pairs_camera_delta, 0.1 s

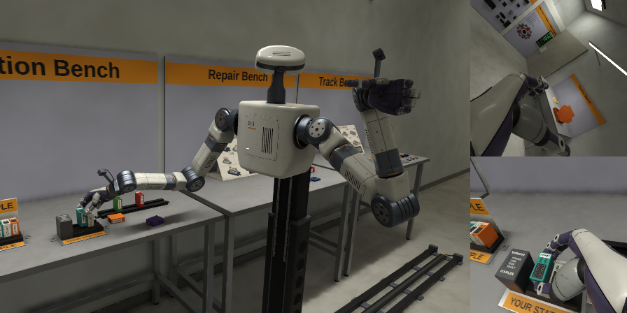R -623 226 1419, -55 79 -27, -64 -19 74, 46, tips 15 17 124, 24 78 125, 7 78 125, -10 42 56, -22 42 51. L 287 -143 691, -71 5 -70, -70 -20 69, 96, tips 15 12 123, 21 -106 124, 4 -106 125, -13 -107 122, -28 -104 102. Camera 654, 4 -97 -22

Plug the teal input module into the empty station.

R: position x=+2 y=+4 z=+3 rotation rx=-0.4 ry=+0.2 rz=+0.4 grip=-15 thumb thumb_x=+5 thumb_y=+45 thumb_z=-17 index index_x=-2 index_y=-24 index_z=-5 middle middle_x=-1 middle_y=-24 middle_z=-8 ring ring_x=+0 ring_y=+0 ring_z=+1 little little_x=+1 little_y=-1 little_z=+1 | L: position x=+1 y=+0 z=+0
